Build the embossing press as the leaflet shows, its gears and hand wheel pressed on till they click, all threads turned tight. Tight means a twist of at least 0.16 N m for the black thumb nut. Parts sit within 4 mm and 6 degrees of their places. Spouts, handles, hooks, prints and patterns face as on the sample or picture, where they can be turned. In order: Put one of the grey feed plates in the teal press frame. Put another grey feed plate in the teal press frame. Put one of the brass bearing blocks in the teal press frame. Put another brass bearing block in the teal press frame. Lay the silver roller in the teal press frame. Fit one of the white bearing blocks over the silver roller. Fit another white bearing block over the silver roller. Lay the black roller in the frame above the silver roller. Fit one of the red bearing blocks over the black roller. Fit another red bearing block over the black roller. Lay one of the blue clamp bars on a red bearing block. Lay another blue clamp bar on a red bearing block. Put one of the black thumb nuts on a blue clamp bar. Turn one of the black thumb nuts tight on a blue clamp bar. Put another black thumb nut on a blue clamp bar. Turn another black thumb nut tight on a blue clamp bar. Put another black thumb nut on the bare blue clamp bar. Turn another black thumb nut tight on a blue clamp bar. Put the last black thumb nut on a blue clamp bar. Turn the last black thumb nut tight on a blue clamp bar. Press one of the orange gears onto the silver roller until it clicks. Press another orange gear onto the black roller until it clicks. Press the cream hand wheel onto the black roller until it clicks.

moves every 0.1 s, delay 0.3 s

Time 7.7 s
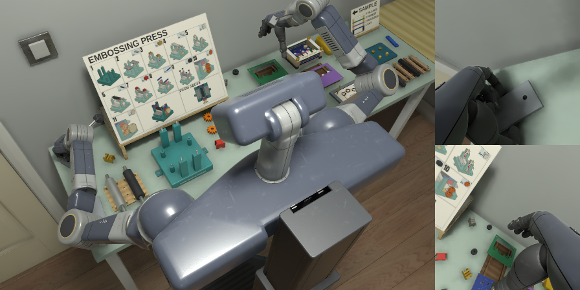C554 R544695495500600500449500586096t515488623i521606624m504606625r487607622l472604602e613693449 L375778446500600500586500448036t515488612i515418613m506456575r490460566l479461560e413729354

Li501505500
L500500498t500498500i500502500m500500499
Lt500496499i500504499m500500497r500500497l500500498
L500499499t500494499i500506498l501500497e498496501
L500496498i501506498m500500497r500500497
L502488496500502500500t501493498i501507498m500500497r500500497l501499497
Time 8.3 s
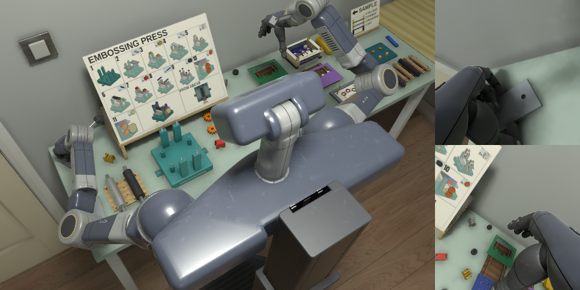C554 R544695495500600500449500586096t515488623i521606624m504606625r487607622l472604602e614693449 L375779446500600500586500448028t516483607i516424608m506456574r490460566l479461560e413730354

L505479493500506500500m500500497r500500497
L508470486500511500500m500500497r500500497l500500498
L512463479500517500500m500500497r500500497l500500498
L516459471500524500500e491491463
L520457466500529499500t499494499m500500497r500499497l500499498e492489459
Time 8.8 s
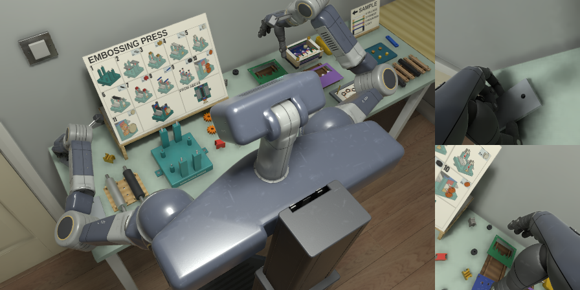C554 R544695495500600500449500586096t515488623i521606624m504606625r487607622l472604602e614693449 L376775445500600500583500445026t516481607i516424607m506456569r490460561l479460555e412728352

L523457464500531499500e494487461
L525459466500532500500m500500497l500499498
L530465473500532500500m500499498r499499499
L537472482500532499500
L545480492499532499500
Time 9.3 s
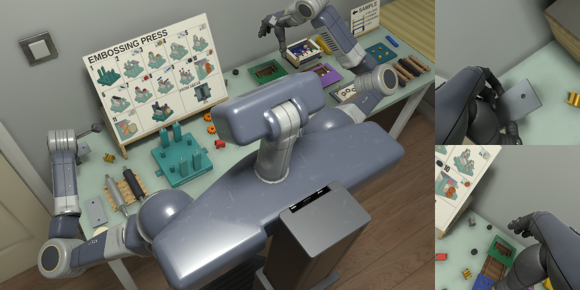C554 R544695495500600500449500586096t515488623i521606624m504606625r487607622l472604602e613693449 L385753429500600500551500414026t516482607i516424607m506456565r491459557l479459552e408724332

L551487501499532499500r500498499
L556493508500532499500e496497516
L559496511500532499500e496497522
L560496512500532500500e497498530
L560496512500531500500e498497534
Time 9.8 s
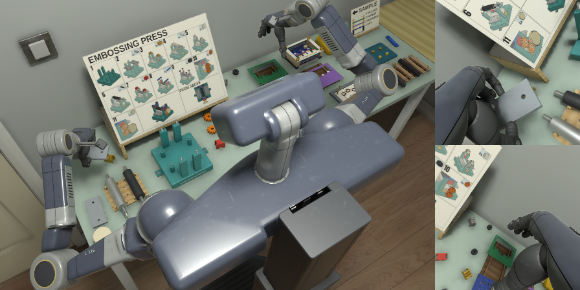C554 R544695495500600500449500586096t515488623i521606624m504606625r487607622l472604602e613693449 L406740422499600500493500400027t515482607i516424607m506455563r490458556l478459551e407721326

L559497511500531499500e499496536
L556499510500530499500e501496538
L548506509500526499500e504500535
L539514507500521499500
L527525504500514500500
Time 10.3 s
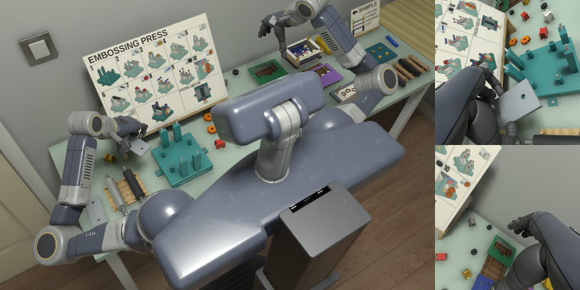C554 R544695495500600500449500586096t515488623i521606624m504606625r487607622l472604602e613693449 L439738428499600500437499422027t515482607i516424607m506455563r490457556l478459551e406719342

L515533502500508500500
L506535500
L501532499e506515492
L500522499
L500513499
